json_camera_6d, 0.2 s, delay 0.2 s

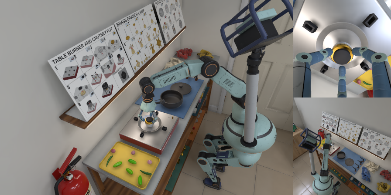R 17 130 1187, 6 78 63, -32 61 -73, 51, tips 0 -33 146, 29 17 146, -30 17 146. Base. Camera 1791, -7 -78 -62
{"arm": {"position": [0.017, 0.130, 1.187], "rotation": [0.947, 0.153, -0.283, -0.315, 0.612, -0.725], "gripper": 0.051, "thumb": [0.000, -0.033, 0.146], "index": [0.029, 0.017, 0.146], "middle": [-0.030, 0.017, 0.146]}, "base": [0.000, 0.000, 0.000]}

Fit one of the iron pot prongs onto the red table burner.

{"arm": {"position": [0.015, 0.110, 1.171], "rotation": [0.947, 0.153, -0.283, -0.315, 0.612, -0.725], "gripper": 0.050, "thumb": [0.000, -0.033, 0.146], "index": [0.029, 0.017, 0.146], "middle": [-0.029, 0.016, 0.146]}, "base": [0.000, 0.000, 0.000]}
